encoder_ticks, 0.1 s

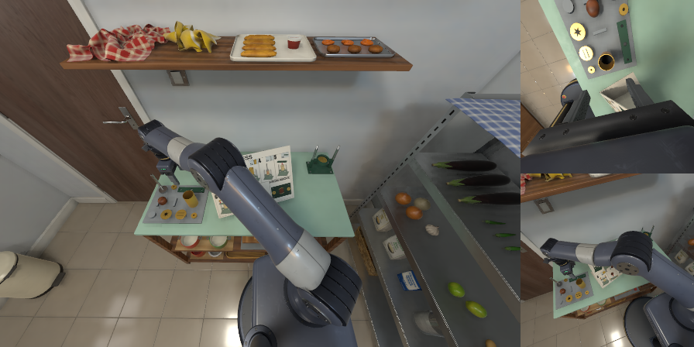R joints -51 65 33 0 81 141, 470 501 262, 0 0 -100, 100 0 0, 69. Torso joints 590. Base. Head 0 52. Camera 17 156 848, 62 0 -79, 0 -100 0
1471,2787,2429,2047,2975,3652,69,590,0,0,2048,2049,2636

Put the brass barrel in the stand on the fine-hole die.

1462,2848,2403,2048,2936,3659,69,590,0,0,2048,2049,2635
